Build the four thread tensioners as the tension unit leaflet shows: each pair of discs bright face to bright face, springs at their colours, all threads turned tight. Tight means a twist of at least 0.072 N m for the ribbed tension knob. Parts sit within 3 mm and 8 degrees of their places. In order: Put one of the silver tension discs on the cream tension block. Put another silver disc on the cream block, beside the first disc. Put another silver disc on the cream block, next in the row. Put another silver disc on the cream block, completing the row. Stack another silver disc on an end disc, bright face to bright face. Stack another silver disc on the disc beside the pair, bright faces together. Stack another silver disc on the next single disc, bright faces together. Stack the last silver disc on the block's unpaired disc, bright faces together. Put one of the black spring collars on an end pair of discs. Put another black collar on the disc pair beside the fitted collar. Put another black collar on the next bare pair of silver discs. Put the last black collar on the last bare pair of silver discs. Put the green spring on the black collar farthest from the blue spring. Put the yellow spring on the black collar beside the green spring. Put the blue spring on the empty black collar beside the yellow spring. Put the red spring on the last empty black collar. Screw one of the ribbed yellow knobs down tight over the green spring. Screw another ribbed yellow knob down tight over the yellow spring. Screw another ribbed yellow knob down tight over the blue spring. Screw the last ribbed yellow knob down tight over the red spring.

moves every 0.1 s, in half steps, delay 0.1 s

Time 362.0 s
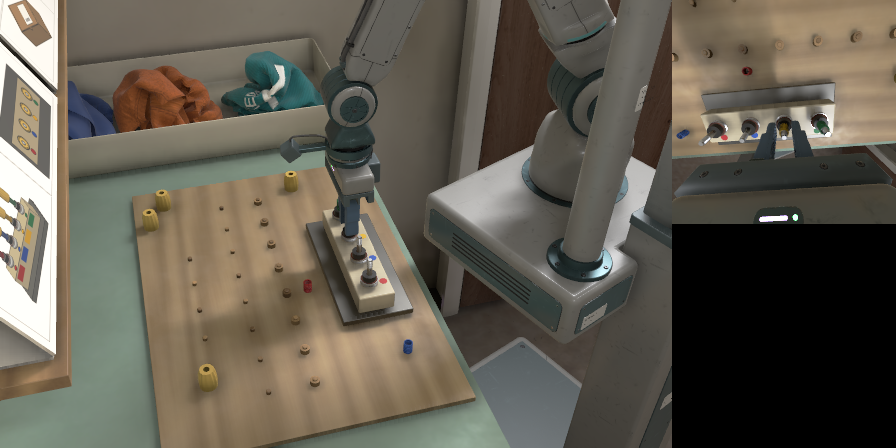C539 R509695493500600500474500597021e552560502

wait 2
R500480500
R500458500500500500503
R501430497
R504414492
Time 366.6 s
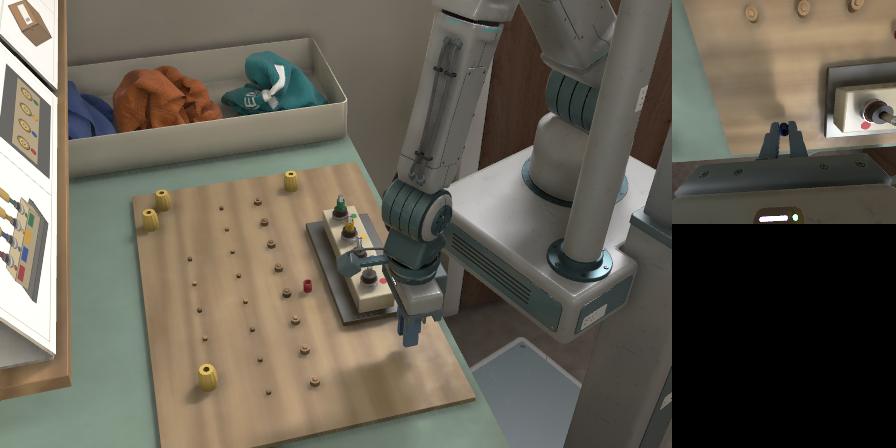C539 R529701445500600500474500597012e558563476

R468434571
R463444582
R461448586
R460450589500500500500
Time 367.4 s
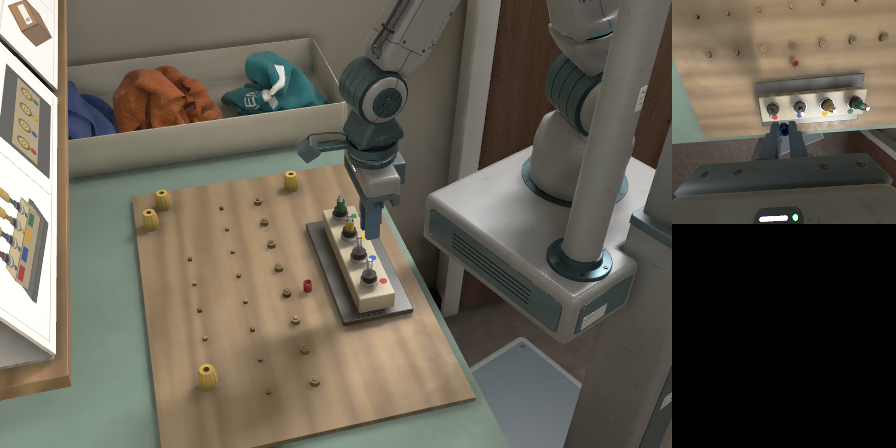C539 R516680474500600500474500596012e566554498

R490524521
R497524507
R500520500
R500512500
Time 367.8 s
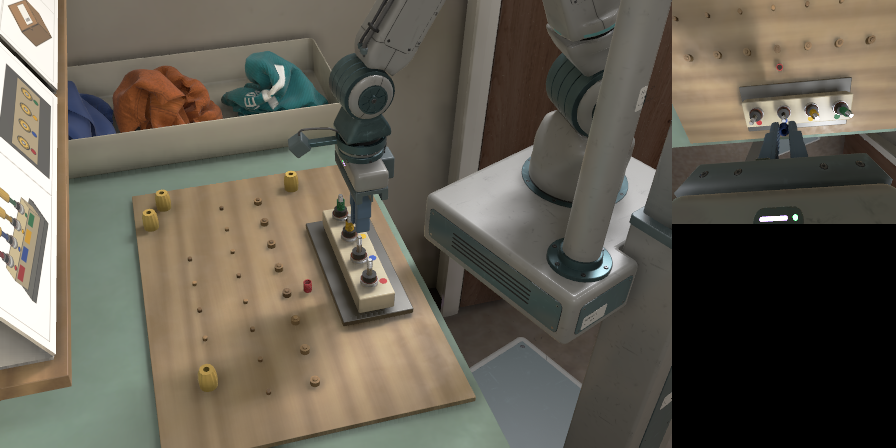C539 R513684480500600500474500596012e562555499

R500508500
R500504500
hold
hold
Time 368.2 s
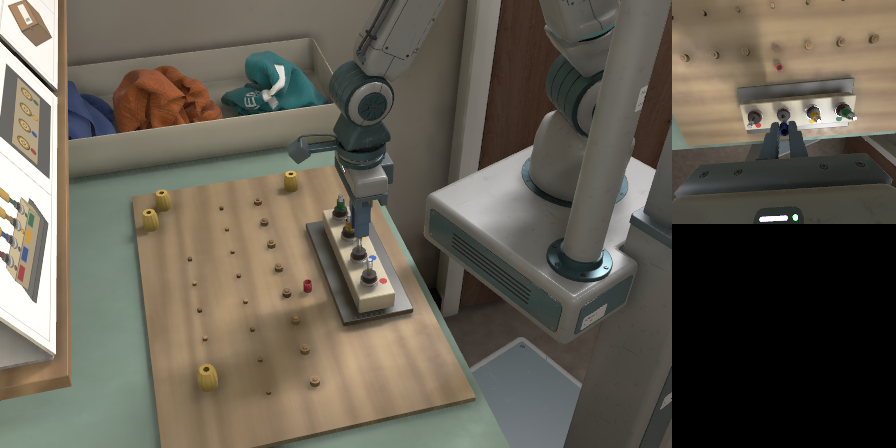C539 R513686480500600500474500597012e561556499

hold
R500502500
R502506499
R502510499
R500512500
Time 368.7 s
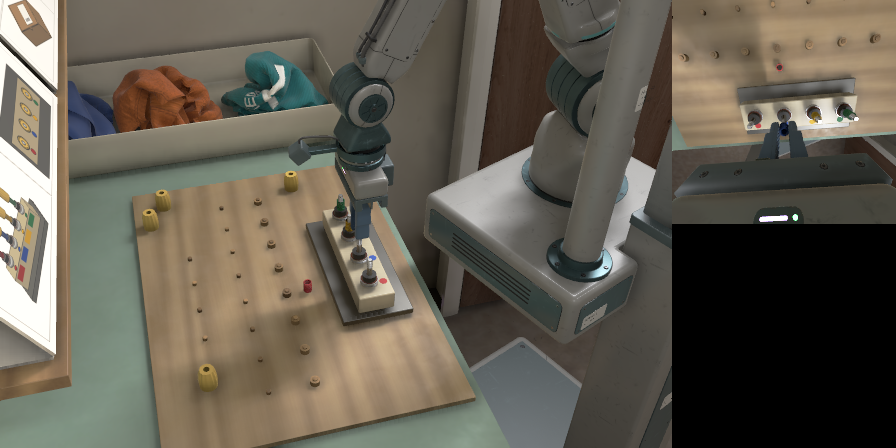C539 R513687480500600500474500597012e560556498

R501518502
R501524502
R500528500
R500526500
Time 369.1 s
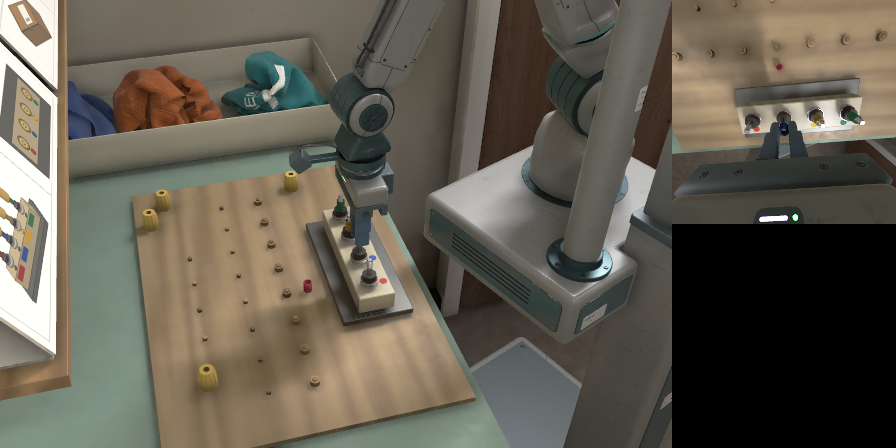C539 R513691480500600500474500596012e557558498

R500520500
R500510500
hold
hold
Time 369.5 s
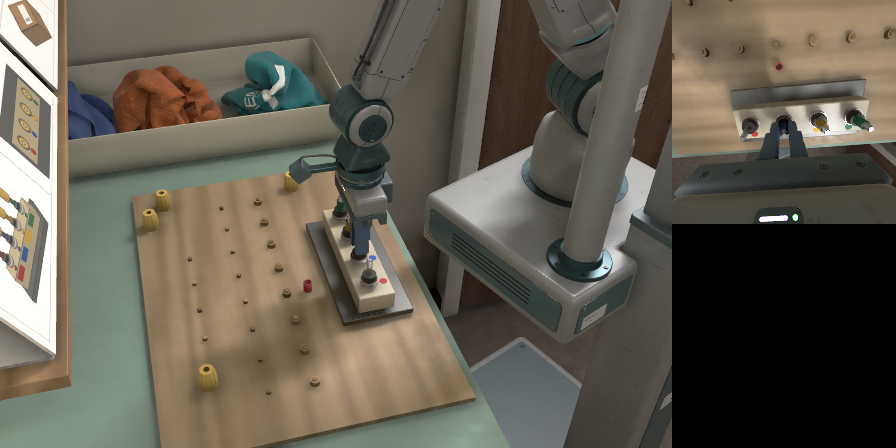C539 R513694480500600500474500596012e554560497

hold
R500500500500500500510
R500500500500500500509
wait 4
R500482500
R500460500500500500503
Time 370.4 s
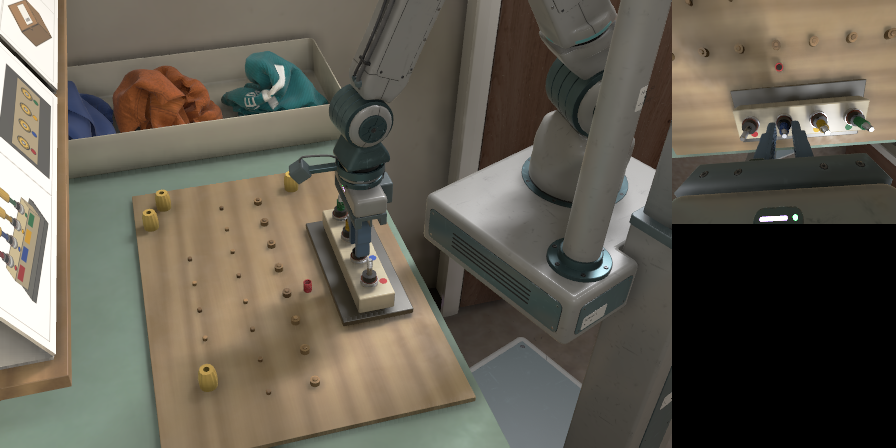C539 R513694480500600500474500596021e555559497

R496436501
R489430498
R477454494
R463492488
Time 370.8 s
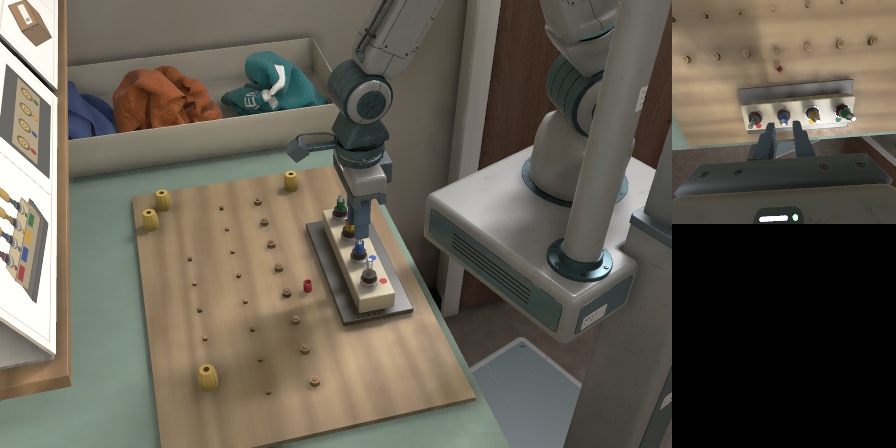C539 R512682480500600500474500596024e563555500

R450538485499502498500e443530480
R440568482
R438580483
R442576485
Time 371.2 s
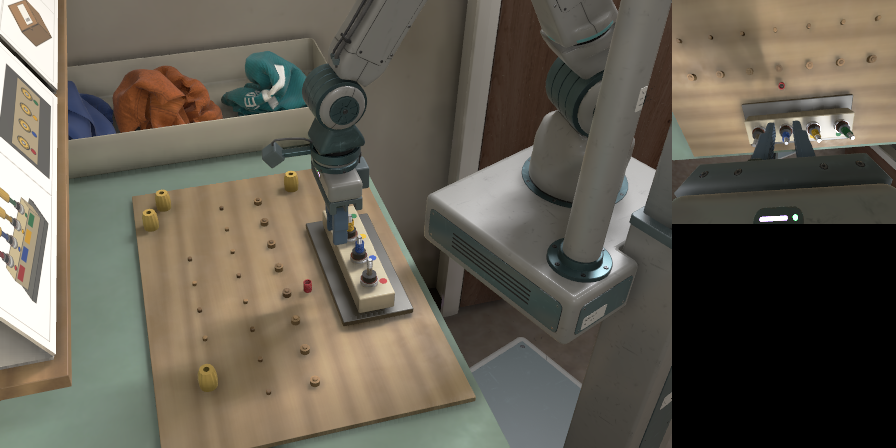C539 R503688477501600500475500597024e553560496

R459562489
R475544490
R488526496
R496516498
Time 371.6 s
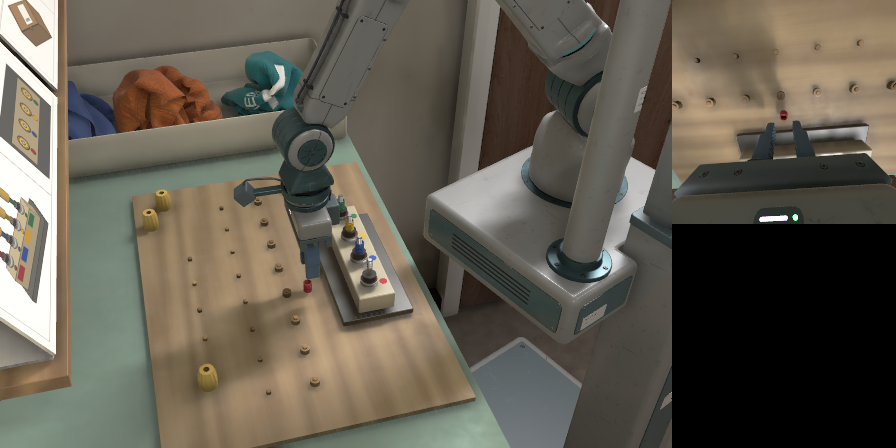C539 R493701474501600500474500597024e539571492

R500508500
hold
hold
R498512501
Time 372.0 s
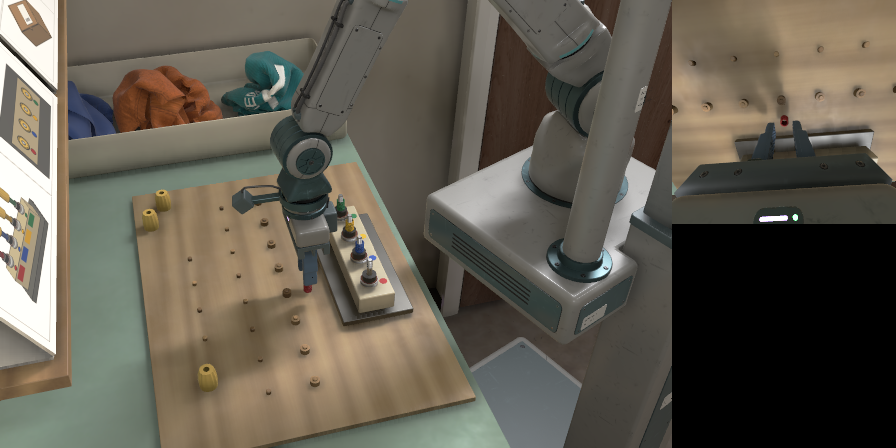C539 R493703474500600500474500597024e538571492

R498524501
R498530501
R500526500
R500520500
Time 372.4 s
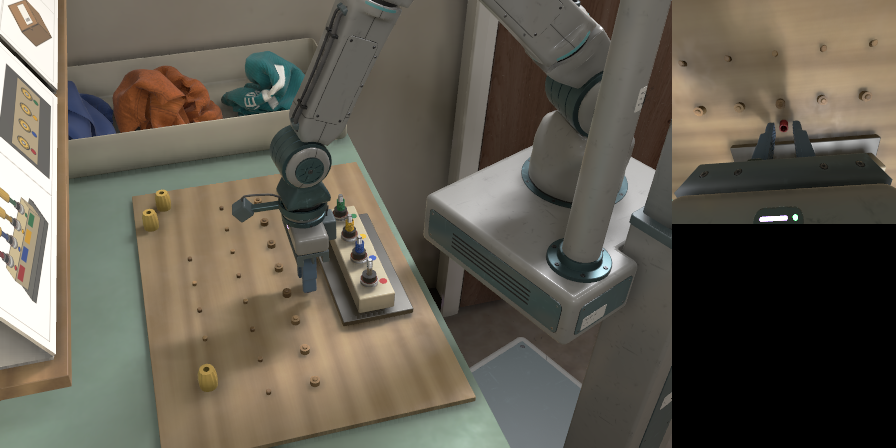C539 R493708474500600500474500597024e535575491

R500512500
hold
R501502502
R501502502498500501483
